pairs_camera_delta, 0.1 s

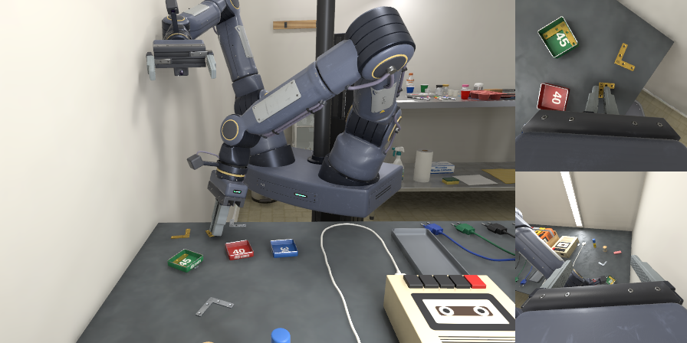R -152 -202 705, 23 65 -73, -97 9 -23, 110. L -92 128 775, -26 95 17, -42 -27 87, 9. Camera 379, -3 -95 -31

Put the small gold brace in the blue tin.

R: position x=+0 y=+0 z=+0 rotation rx=-0.1 ry=+0.0 rz=+0.1 | L: position x=+10 y=-22 z=-12 rotation rx=+0.1 ry=+1.4 rz=+0.4 grip=-9
